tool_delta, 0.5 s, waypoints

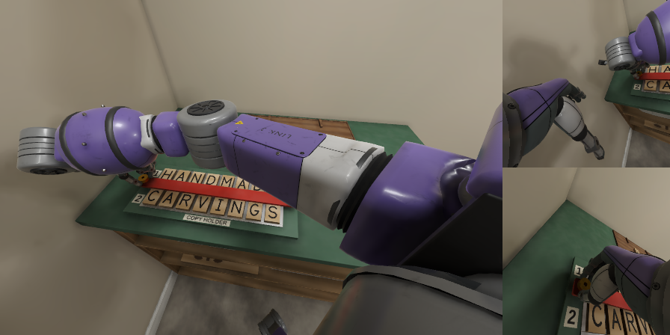R -327 391 323, 0 100 0, 38 0 92, 20, tips 13 28 124, 23 64 126, 6 63 125, -11 43 56. L -397 199 48, 0 100 0, 64 0 -76, 96, tips 15 12 123, 21 -106 124, 4 -106 125, -13 -107 122. Base. Head -40 47. Camera 447, 0 73 68, 100 0 0

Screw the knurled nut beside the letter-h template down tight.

R501501500502499400511t501495500i500506500m500506500r500498504 L500499500
